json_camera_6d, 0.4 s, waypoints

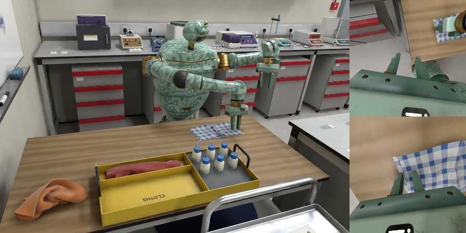R 323 59 1375, 1 95 30, -94 10 -31, 24. L 506 -172 1442, -8 99 11, -99 -9 5, 39. Base. Camera 1462, 5 -90 -44
{"right": {"position": [0.323, 0.059, 1.375], "rotation": [0.329, 0.279, -0.902, -0.944, 0.104, -0.312], "gripper": 0.024}, "left": {"position": [0.506, -0.172, 1.442], "rotation": [-0.059, 0.109, -0.992, -0.995, -0.089, 0.049], "gripper": 0.039}, "base": [0.000, 0.000, 0.000]}

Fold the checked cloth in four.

{"right": {"position": [0.323, 0.062, 1.375], "rotation": [0.329, 0.279, -0.902, -0.944, 0.104, -0.312], "gripper": 0.019}, "left": {"position": [0.506, -0.171, 1.442], "rotation": [-0.059, 0.109, -0.992, -0.995, -0.089, 0.049], "gripper": 0.039}, "base": [0.000, 0.000, 0.000]}
